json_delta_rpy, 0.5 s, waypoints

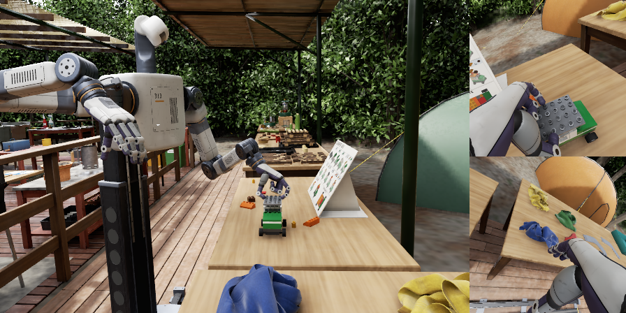R 359 -451 356, 0 0 -100, 100 0 0, 96, tips 15 -12 123, 21 106 124, 4 106 125, -13 107 122, -28 104 102. L 480 139 113, 11 -37 -92, -95 -31 1, 36, tips 15 -12 111, 15 -82 111, 6 -45 63, -10 -43 56, -22 -41 51. Base. Camera 967 -1036 468, -47 87 -15, 88 47 -4

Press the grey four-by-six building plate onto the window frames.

{"right": {"position": {"x": -0.3, "y": 0.3, "z": 0.1}}, "left": {"position": {"x": -0.7, "y": -0.7, "z": -8.0}, "rotation": {"roll": -0.1, "pitch": -0.1, "yaw": 0.0}, "grip": 0.21, "thumb": {"thumb_x": 0.2, "thumb_y": -12.1, "thumb_z": -2.1}, "index": {"index_x": 1.5, "index_y": 11.9, "index_z": -3.0}, "middle": {"middle_x": 0.0, "middle_y": -0.1, "middle_z": 0.0}, "ring": {"ring_x": -0.1, "ring_y": -0.2, "ring_z": -0.5}, "little": {"little_x": 0.4, "little_y": 0.0, "little_z": 0.1}}, "base": {"forward": -0.1, "left": 0.3, "turn_left": 0.0}}
